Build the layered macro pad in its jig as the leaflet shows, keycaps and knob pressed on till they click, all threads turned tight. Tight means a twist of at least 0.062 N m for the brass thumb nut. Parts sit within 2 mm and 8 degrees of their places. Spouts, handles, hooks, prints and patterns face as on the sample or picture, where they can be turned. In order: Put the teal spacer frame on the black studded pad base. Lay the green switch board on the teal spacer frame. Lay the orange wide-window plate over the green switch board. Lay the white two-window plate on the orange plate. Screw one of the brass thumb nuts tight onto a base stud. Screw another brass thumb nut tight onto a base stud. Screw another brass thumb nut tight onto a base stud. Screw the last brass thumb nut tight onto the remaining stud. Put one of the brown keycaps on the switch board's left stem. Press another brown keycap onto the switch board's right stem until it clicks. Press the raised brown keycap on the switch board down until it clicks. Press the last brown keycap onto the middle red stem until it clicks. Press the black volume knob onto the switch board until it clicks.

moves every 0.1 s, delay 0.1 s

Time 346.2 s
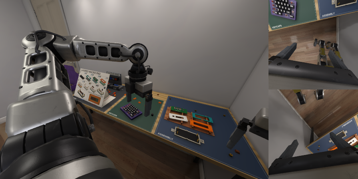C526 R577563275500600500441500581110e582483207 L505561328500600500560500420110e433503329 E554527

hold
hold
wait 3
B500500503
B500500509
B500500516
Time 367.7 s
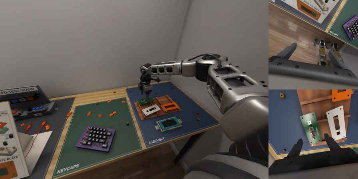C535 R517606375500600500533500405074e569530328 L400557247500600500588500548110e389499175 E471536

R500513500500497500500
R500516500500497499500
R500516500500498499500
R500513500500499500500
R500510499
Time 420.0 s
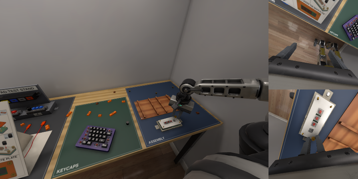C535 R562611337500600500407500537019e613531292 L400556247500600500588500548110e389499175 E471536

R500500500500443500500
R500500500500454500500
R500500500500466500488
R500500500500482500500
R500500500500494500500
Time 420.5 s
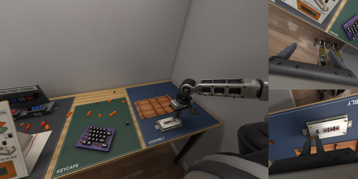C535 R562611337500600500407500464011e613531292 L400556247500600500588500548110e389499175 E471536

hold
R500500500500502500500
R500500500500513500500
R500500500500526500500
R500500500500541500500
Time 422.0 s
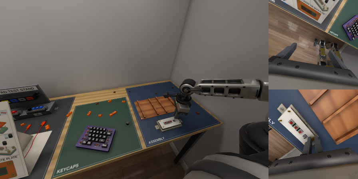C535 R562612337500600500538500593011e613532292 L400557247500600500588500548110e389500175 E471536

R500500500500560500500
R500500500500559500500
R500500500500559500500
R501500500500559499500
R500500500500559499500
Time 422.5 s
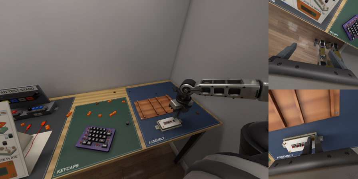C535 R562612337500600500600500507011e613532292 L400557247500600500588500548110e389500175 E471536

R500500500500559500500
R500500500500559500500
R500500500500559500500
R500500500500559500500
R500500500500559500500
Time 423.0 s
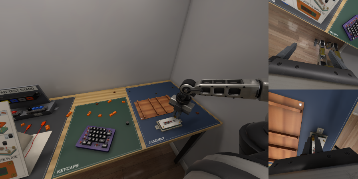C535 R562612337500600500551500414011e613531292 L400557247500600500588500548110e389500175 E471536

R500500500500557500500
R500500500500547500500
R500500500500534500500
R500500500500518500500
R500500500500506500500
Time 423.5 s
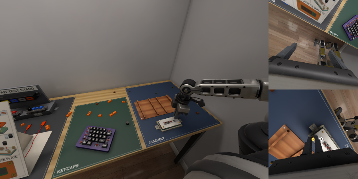C535 R562612337500600500480500402011e613531292 L400557247500600500588500548110e389500175 E471536

hold
hold
R500500500500500500510
R500500500500500500508
hold
hold
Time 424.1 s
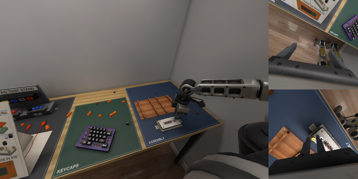C535 R562612337500600500479500402019e613531292 L400557247500600500588500548110e389500175 E471536

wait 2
R500499500500488500500
R500499500500473500500
R500500500500458500500
R500500500500448500500
R500500500500443500500
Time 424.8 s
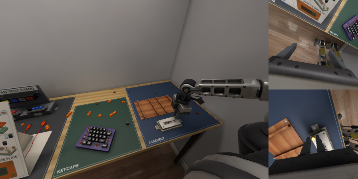C535 R562612337500600500525500403019e613531292 L400557247500600500588500548110e389500175 E471536

R500500500500441500500
R500500500500441500500
R500500500500441500500
R500500500500441500500
R500500500500441500500
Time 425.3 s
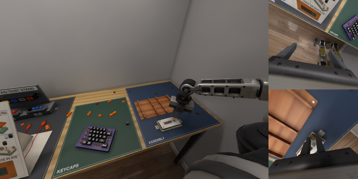C535 R562612337500600500598500478019e613531293 L400557247500600500588500548110e389500175 E471536

R500500500500441500500
R500500500500441500500
R500500500500441500500
R500500500500441500500
R500500500500441500500
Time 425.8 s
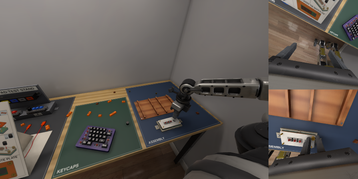C535 R562612337500600500563500577019e613531293 L400557247500600500588500548110e389500175 E471536

R500500500500441500500
R500500500500441500500
R500500500499441500500
R500500500499441500500
R500500500500441500500
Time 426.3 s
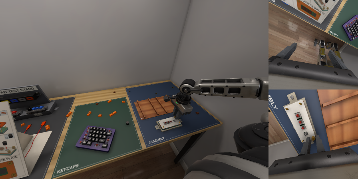C535 R562612337501600500459501591019e612531293 L400557247500600500588500548110e389500175 E471536

R500500500500441501500e502502499
R500500500500441500500
R500500500500441500500
R500500499499442500500
R500500500499453500500
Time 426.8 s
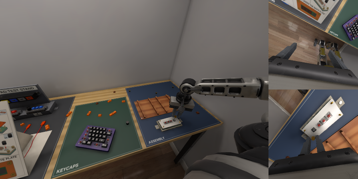C535 R562611337500600500400500505019e613530293 L400556247500600500588500548110e389500175 E471536

R500500500500466500487
R500500500500482500500
R500500500500494500500
hold
R500500500500502500500
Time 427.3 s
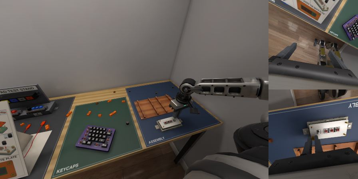C535 R562611337500600500407500463011e613530293 L400556247500600500588500548110e389500175 E471536

R500500500500513500500
R500501500500526500500
R500501500500541500500
R500501500500552500500
R500501500500557500500
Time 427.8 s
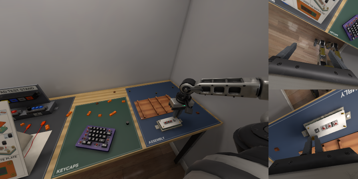C535 R562611337500600500400500510011e613530293 L400556247500600500588500548110e389500175 E471536

R500500500500559500500
R500500500500559499500
R500500500500559499500
R500500500500559500500
R500500500501559500500
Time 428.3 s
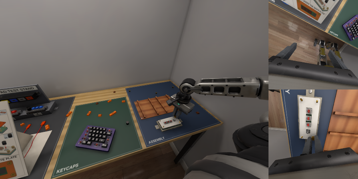C535 R562611337500600499463501593011e612530293 L400556247500600500588500548110e389500175 E471536

R500500500500559500500
R500500500500559500500
R500500500500559500500
R500500500500559500500
R500500500500559500500e501504499 Le499500500
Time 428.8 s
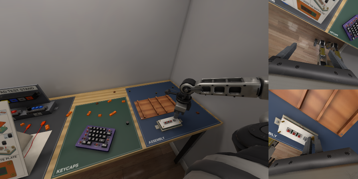C535 R562611337500600500566500575011e613530293 L400556247500600500588500548110e389500175 E471536

R500500500500560499500
R499500501500562499500
R500501500500561500500
R500500500501560500500
R500500500500559500500
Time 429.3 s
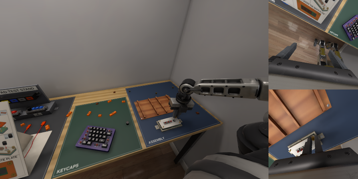C535 R562612337500600500597500474011e613531292 L400556247500600500588500548110e389500175 E471536

R500500500500559500500
R500500500500560500500
R500500500500560500500
R499500500500558500500
R500500501500548499500
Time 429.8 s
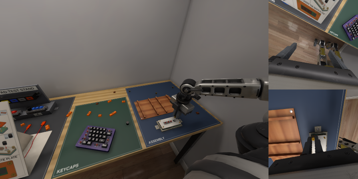C535 R562612337500600500521500402011e613531292 L400556247500600500588500548110e389500175 E471536

R500500501500534500500
R500500501500519500500
hold
hold
hold
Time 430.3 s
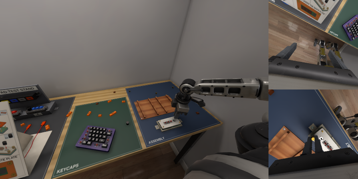C535 R562612337500600500479500402011e613531293 L400556247500600500588500548110e389500175 E471536

R500500500500500500510
R500500500500500500508
hold
hold
hold
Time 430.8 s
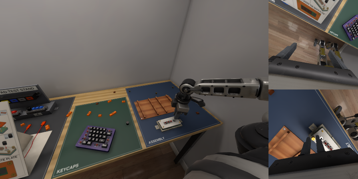C535 R562612337500600500479500402019e613531293 L400556247500600500588500548110e389500175 E471536

hold
R500492500
R500483503500497500500
R496478518500485500500
R492477536500471500505
R489480549500461500500
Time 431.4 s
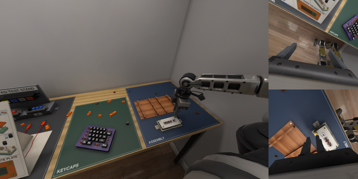C535 R561603345500600500501500400019e611533296 L400556247500600500588500548110e389500175 E471536

R489483553500457500500e477515533
R491488541500466500500e479509527
R494492526500478500500
R498497512501489500500
hold
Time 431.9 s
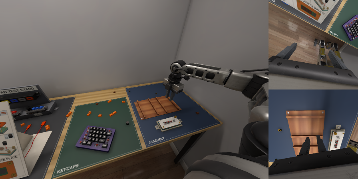C535 R557597363500600499551500414024e602538307 L400557247500600500588500548110e389500175 E471536

hold
hold
B501500500
B509500499
B521500498
R499501502 B529500497
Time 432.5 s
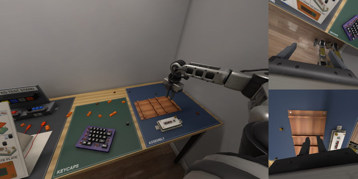C535 R557597364500600501551501414024e601538309 L400556247500600500588500548110e388500177 E471536

B525500497
hold
R501499498500500500500
hold
R500500500
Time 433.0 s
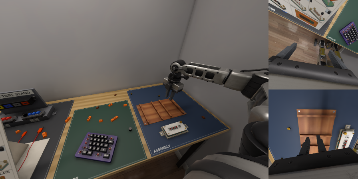C535 R557597364500600500551500414024e602538308 L400556247500600500588500548110e389500176 E471536

hold
hold
R499502507500494500500
R496506517500486500500
R492511533500473500500
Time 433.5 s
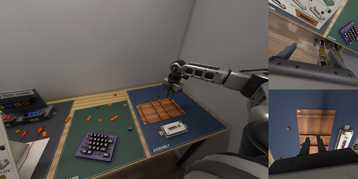C535 R556598366500600500556500417024e599539310 L400557247500600500588500548110e389500175 E471536

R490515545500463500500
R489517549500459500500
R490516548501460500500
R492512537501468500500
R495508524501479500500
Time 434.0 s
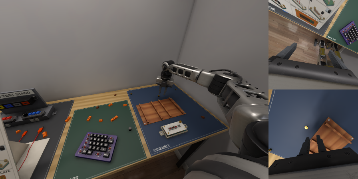C535 R551606389500600499595500470024e578545324 L400557247500600500588500548110e389500175 E471536

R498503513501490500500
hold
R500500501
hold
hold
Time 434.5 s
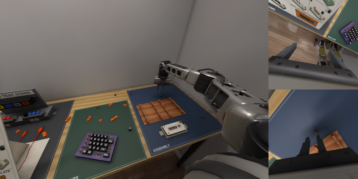C535 R550608393500600500599500483024e573546326 L400557247500600500588500548110e389500175 E471536

hold
hold
R507504500500500500496
R515508501
R521512501
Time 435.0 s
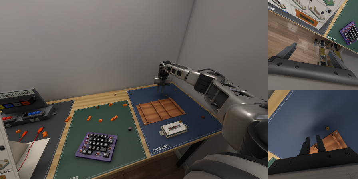C535 R552609394500600500599500483020e574546325 L400557247500600500588500548110e389500175 E471536

R521513500
R517513500
R510513500
R504512500
R501510501
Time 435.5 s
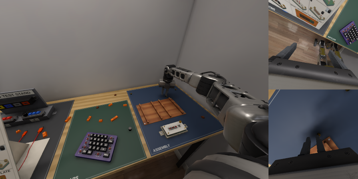C535 R560616394500600500599500483020e575549324 L400557247500600500588500548110e389500175 E471536

hold
R500506500
R500506500500499500488
hold
hold
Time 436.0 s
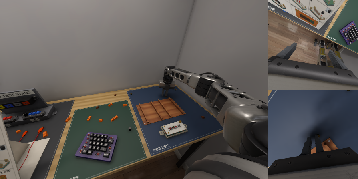C535 R561616394500600501599500484005e575549325 L400557247500600500588500548110e389500176 E471536

hold
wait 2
R499501499
R500497500
R503493501
R506490501500500500519
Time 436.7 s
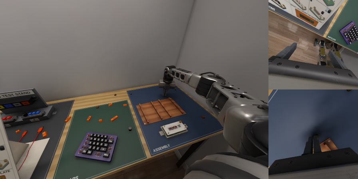C535 R561615394500600500599500484005e576548324 L400557247500600500588500548110e389500175 E471536

R508491501
R508494501
R505497501
hold
R500500500
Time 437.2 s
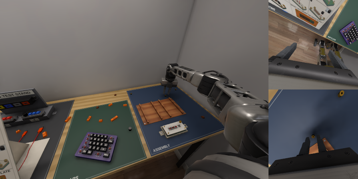C535 R564612394500600500599500484024e577547324 L400557247500600500588500548110e389500175 E471536

hold
hold
R500506499500500500496
R499512499
R499513499
R500511500
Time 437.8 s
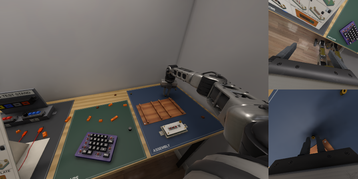C535 R564616394500600500599500484020e576548324 L400557247500600500588500548110e389500175 E471536

R500506500
R499502500
hold
R500500500500501500488
hold
